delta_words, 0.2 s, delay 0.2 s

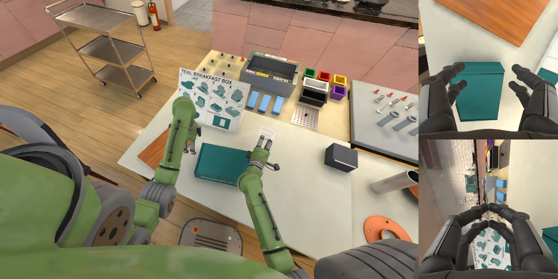R 262 639 396, 45 19 87, -8 98 -17, 0, tips 18 -6 146, 18 7 146, -18 7 146, -18 -6 146. L -78 670 403, 5 100 6, 22 -7 97, 84, tips 18 50 147, 18 -50 147, -18 -50 147, -18 49 147. Base. Camera 1609, 0 85 53, 100 0 0

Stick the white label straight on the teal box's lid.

R left 94 down 6 near 37 tipnear 8 ccw 7 tipleft 3t500504498i500494497m500494498r500505498 L right 0 open 1t500500500i500500500m500500500r500500500 B500500500
